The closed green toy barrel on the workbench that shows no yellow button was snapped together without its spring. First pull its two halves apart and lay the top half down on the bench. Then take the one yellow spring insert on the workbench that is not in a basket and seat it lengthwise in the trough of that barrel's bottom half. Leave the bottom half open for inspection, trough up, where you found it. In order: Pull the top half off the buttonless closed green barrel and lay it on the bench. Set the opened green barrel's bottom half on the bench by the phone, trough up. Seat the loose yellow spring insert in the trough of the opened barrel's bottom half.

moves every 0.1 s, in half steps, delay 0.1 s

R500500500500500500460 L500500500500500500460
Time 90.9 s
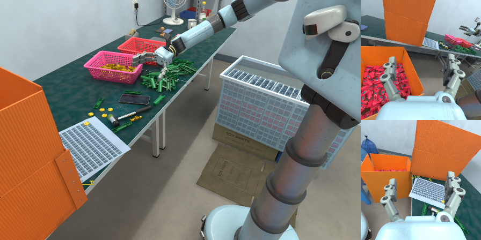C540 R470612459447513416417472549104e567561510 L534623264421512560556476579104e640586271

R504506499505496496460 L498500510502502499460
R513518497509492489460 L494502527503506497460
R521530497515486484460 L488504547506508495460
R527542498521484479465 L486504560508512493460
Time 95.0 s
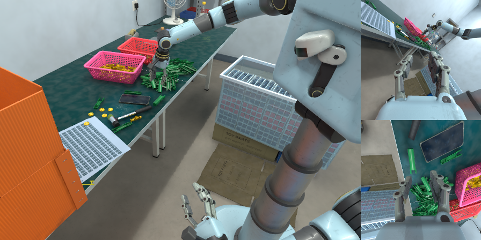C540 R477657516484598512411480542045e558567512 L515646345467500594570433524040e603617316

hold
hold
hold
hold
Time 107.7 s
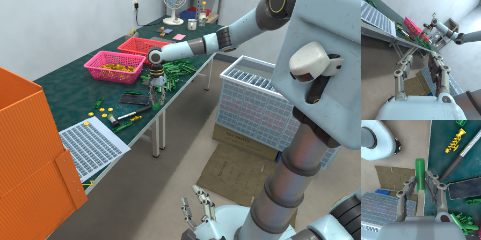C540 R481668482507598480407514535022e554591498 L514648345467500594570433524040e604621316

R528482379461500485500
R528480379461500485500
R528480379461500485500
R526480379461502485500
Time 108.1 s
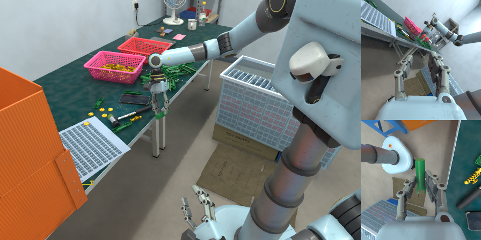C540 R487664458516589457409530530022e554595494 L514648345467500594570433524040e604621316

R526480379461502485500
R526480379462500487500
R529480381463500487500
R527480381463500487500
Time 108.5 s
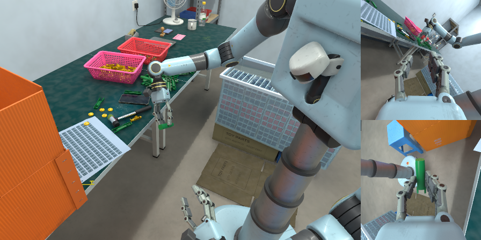C540 R492661434523573436413545520022e555602486 L514648345467500594570433524040e604621316

R527478381462500487500
R527478381462500487500
R527480381463502487500
R526480384463502485500
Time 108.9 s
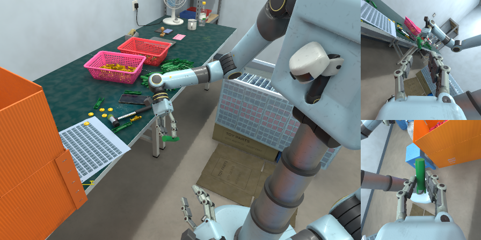C540 R498656411529552420418557508022e557610475 L514648345467500594570433524040e604621316

R526478384463502487500
R526478384463500487500
R526478386463500487500
R526478386463500487500
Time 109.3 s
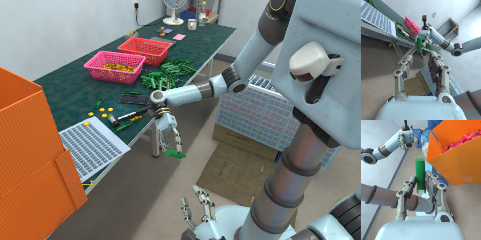C540 R503652387532528409424565493022e559617460 L514648345467500594570433524040e604621316

R525480390466502488500
R525482396470502489500
R521486414480502493500
R518492433486500495500
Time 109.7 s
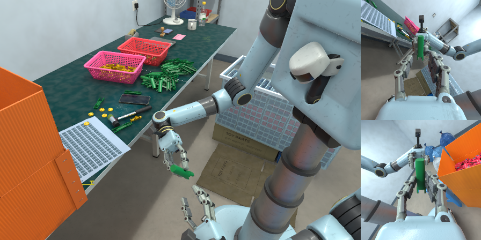C540 R508648366533503406429567478022e561621443 L514648345467500594570433524040e604621316

R515498453
R512500466
R508500481
hold
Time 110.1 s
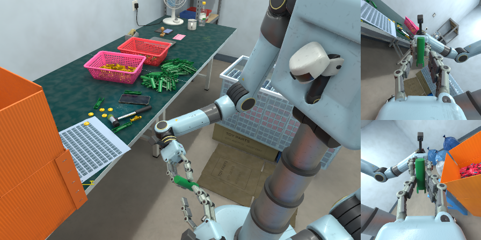C540 R510648356533499406430567475022e562621434 L514648345467500594570433524040e604621316

hold
hold
hold
L499502513500500500492
L496504526
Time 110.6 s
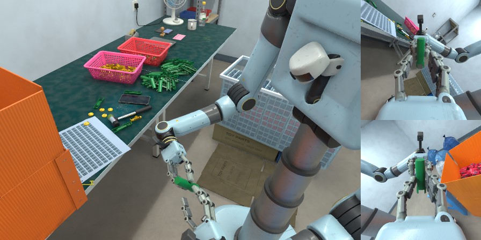C540 R511648356533499406430567475022e563621434 L514648345467500594570433524040e604621316

R500498500 L494504533
L493502529
L493502520
L495500514
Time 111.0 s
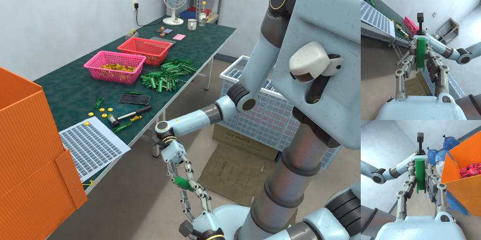C540 R511648356533499406430567475022e563621434 L513648351467500594570433524032e603621319

L498500507
hold
hold
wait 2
L500500500500500500468
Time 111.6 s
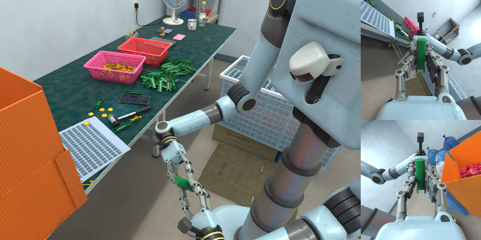C540 R511648356533499406430567475022e563621434 L513649352467500594570433524032e602621321

hold
hold
hold
hold
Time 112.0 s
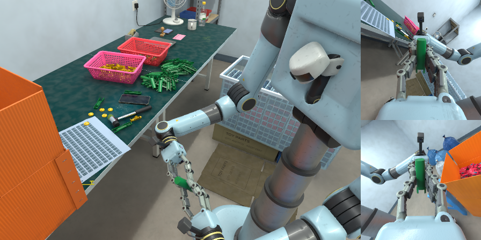C540 R511648356533500406430567475022e563621434 L513649352467500594570433524022e602621321

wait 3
R501500504 L501498498
R500500506 L501498496
R498500509 L502498493
R497500511 L503500489
R497500513 L505500486
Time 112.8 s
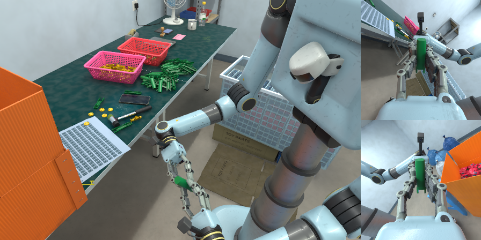C540 R511647356533499406430567475022e563621434 L513648352467500594570433524021e602621321

R496502516
L505500486
L505500486
hold
R501498502
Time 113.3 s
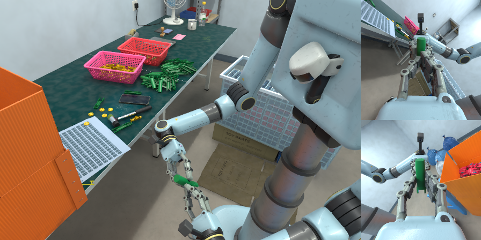C540 R510648358533500406430567475022e562621435 L513649350467500594570433524000e603621320

hold
hold
L500500500500500500532
hold
hold
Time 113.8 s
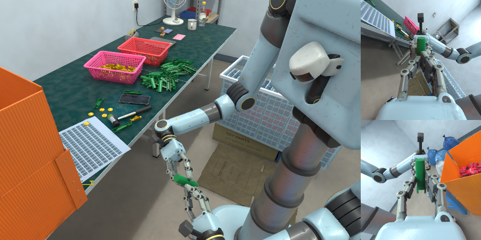C540 R510648358533499406430567475022e562621435 L513649350467500594570433524000e603621320

hold
hold
hold
hold
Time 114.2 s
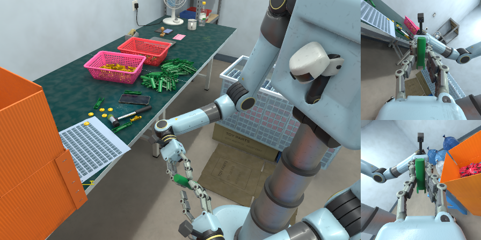C540 R510648358533499406430567475022e562621435 L513649350467500594570433524032e603621320

L500500506
L497500513
L496500518
L496500518
L497500513
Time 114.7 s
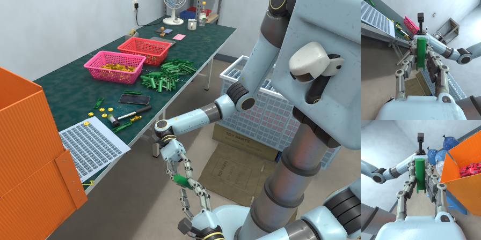C540 R510648358533499406430567475022e562621435 L513649352467500594570433524032e602621321

L498498509
L499498504
hold
hold
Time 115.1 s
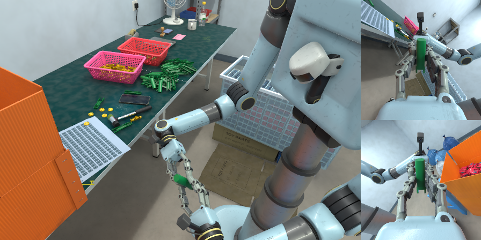C540 R510648358533499406430567475022e562621435 L512649354467500594570433524032e602621322

L500500500500500500468
hold
hold
hold
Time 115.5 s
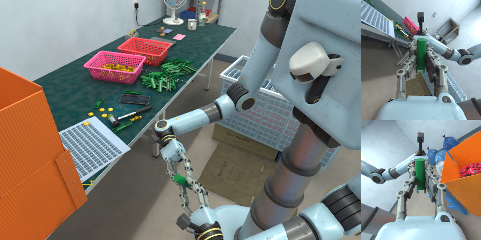C540 R510648358533499406430567475022e562621435 L512649354467500594570433524022e602621322

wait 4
R499500504 L501500498
R498500507 L503500495
L502500493
hold
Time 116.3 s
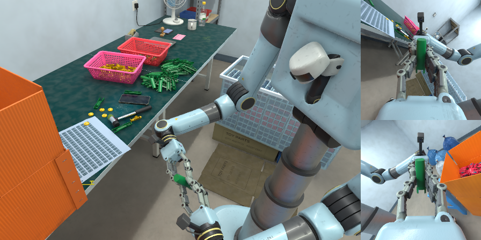C540 R510648358533499406430567475022e562621435 L512649354467500594570433524021e602621322

hold
R498500509 L504500493
L504500491
R497500511
hold
hold
L505500488
R497500511
hold
L505500488
hold
hold
R495500514 L505500486
hold
hold
L507502486
hold
hold
R494500516 L506500484
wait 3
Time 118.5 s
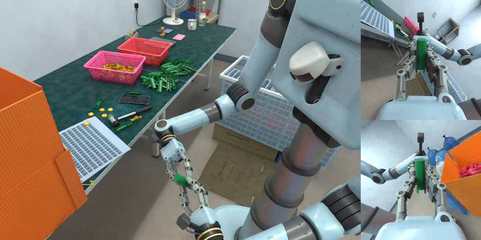C540 R510647358533499406430567475022e562621435 L512648354467500594570433524021e602621322

R494502518 L508502481
hold
hold
R493500520
L507502480
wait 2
R491502521 L509502477
R491502523
hold
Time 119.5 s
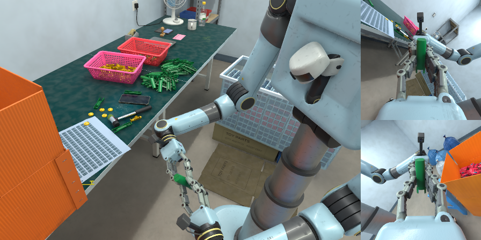C540 R509648359533499406430567475022e562621435 L512649353467500595570433524021e602621322

hold
hold
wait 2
R489500530502500501500
R476504558509500502500
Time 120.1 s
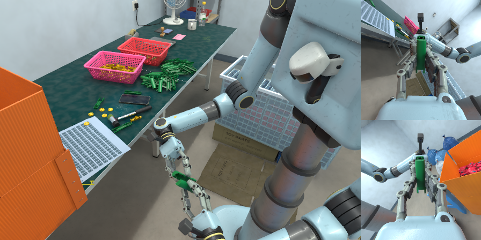C540 R509648361533499406430567475022e561621437 L513649351467500594570433524021e603621320

R461510578520502505500
R454516578531504506500
R451520575537504509500
R451522573540504510500
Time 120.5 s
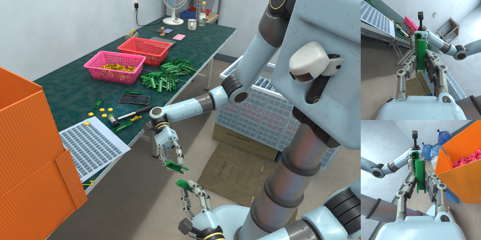C540 R502650374532512406428568485022e558619447 L513649351467500594570433524021e603621320

R450520571540504510500
R451520573540504510500
R453522572540504510500
R451522573540504510500
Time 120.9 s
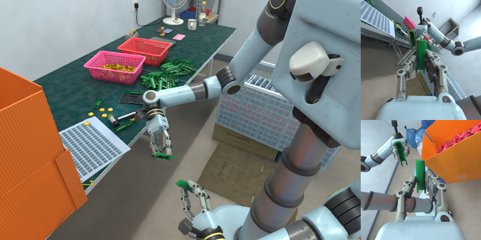C540 R492654389528539412423564505022e552616456 L513649351467500594570433524021e603621320

R451520573540504510500
R451520573540504510500
R451520573540504510500
R451520573540504510500
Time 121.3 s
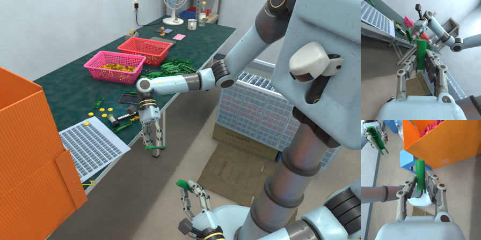C540 R482659404522563426420555523022e547612461 L513649351467500594570433524021e603621320

R451520575540504510500
R453520574540504510500
R453520574542504510500
R451520575542504510500
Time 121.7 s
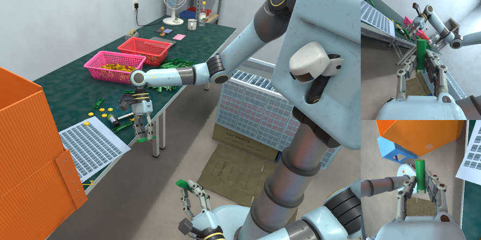C540 R472663418515582445417541539022e541609463 L513649351467500594570433524021e603621320

R451518575540502510500
R451518575540502510500
R451518575542504510500
R453520572542504510500
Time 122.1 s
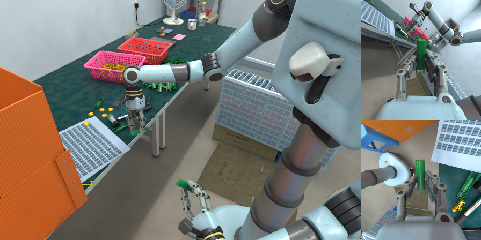C540 R462667434508595469416523549022e536606462 L513649351467500594570433524021e603621321

R456530569537504509500
R462540562533502508500
R476548541524502506500
R488552518514500505500
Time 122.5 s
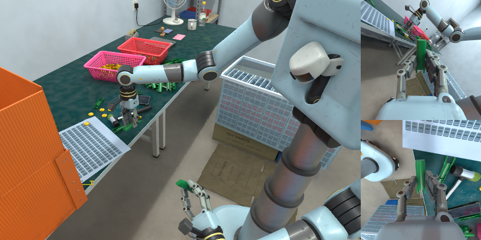C540 R453672448502600494417505555022e530603457 L513649351467500594570433524021e603621321

R497554503
R500550500
R501536498
R503522497
